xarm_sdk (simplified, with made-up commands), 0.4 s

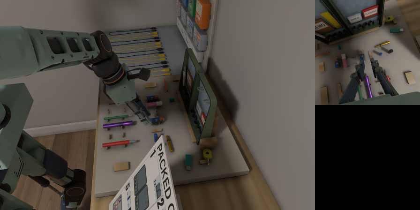R 467 41 93, 38 4 -93, -2 -100 -5, 24. Base. Camera 449 -481 618, 8 73 -68, 99 -15 -4
arm.set_servo_cartesian([467.4, 40.6, 92.6, -176.9, -22.1, -2.1])
arm.set_gripper_position(145)
base.move(0.0, 0.0, 0.0)

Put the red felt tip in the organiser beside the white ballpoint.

arm.set_servo_cartesian([410.6, -8.2, 87.7, -179.8, -5.8, -1.5])
base.move(0.0, -0.1, 0.0)
